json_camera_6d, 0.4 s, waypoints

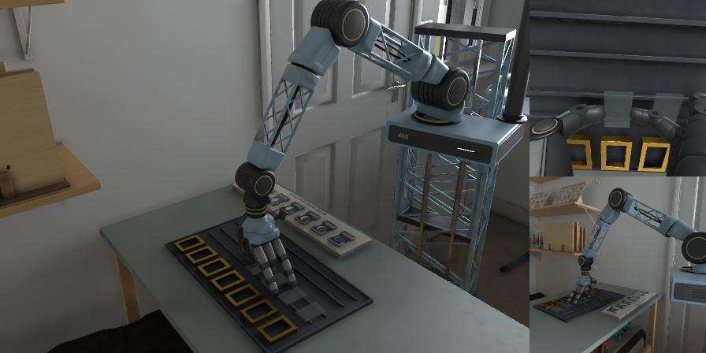R -17 258 1451, 3 90 43, 56 34 -75, 36, tips 0 -31 158, 30 118 163, 0 28 160, -30 119 162. Base. Camera 882, -3 -90 -43
{"arm": {"position": [-0.017, 0.258, 1.451], "rotation": [0.826, -0.268, 0.496, 0.563, 0.341, -0.753], "gripper": 0.036, "thumb": [0.000, -0.031, 0.158], "index": [0.030, 0.118, 0.163], "middle": [0.000, 0.028, 0.160], "ring": [-0.030, 0.119, 0.162]}, "base": [0.000, 0.000, 0.000]}

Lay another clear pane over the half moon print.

{"arm": {"position": [-0.010, 0.219, 1.457], "rotation": [0.823, -0.270, 0.500, 0.567, 0.337, -0.752], "gripper": 0.032, "thumb": [0.000, -0.029, 0.157], "index": [0.030, 0.116, 0.164], "middle": [0.000, 0.027, 0.159], "ring": [-0.030, 0.117, 0.163]}, "base": [0.000, 0.000, 0.000]}
